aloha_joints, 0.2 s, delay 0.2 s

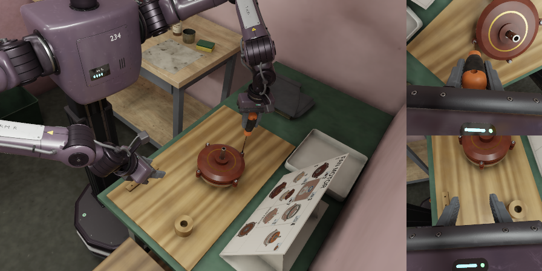R joints 112 55 -125 121 -30 20 71, 419 -55 210, 0 67 -74, 100 0 0, 52. L joints 129 48 -135 100 -72 21 -80, 494 303 229, 0 1 -100, -59 -81 -1, 32. Torso joints 814. Base. Camera 865 -371 924, -45 53 -72, 70 71 8
[2.244, 0.840, -2.354, 1.747, -1.253, 0.371, -1.402, 0.29, 1.953, 0.960, -2.178, 2.108, -0.529, 0.348, 1.231, 0.47, 0.814, 0.000, 0.000, 0.000]

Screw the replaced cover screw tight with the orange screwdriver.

[2.253, 0.838, -2.378, 1.745, -1.228, 0.382, -2.259, 0.00, 1.955, 0.960, -2.178, 2.108, -0.530, 0.349, 1.231, 0.47, 0.814, 0.000, 0.000, 0.000]
